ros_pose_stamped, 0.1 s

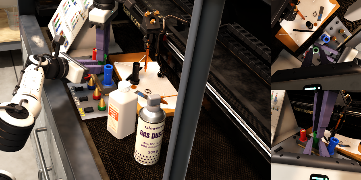R 476 297 57, 66 68 -32, 72 -70 0, 24. L 475 296 103, 0 0 -100, -27 -96 0, 27. Base. Camera 559 -793 726, 2 82 -57, 100 3 8
right_pose: {position: {x: 0.4762, y: 0.2975, z: 0.0569}, orientation: {x: -0.749, y: -0.315, z: -0.537, w: 0.227}}
right_gripper: {position: 0.0237}
left_pose: {position: {x: 0.4750, y: 0.2956, z: 0.1032}, orientation: {x: -0.991, y: 0.134, z: -0.002, w: 0.000}}
left_gripper: {position: 0.0267}
base: {forward: 0.0000, left: 0.0000, turn_left: 0.000}

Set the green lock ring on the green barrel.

right_pose: {position: {x: 0.4762, y: 0.2975, z: 0.0568}, orientation: {x: -0.750, y: -0.316, z: -0.535, w: 0.227}}
right_gripper: {position: 0.0105}
left_pose: {position: {x: 0.4751, y: 0.2957, z: 0.1022}, orientation: {x: -0.991, y: 0.136, z: -0.001, w: -0.001}}
left_gripper: {position: 0.0417}
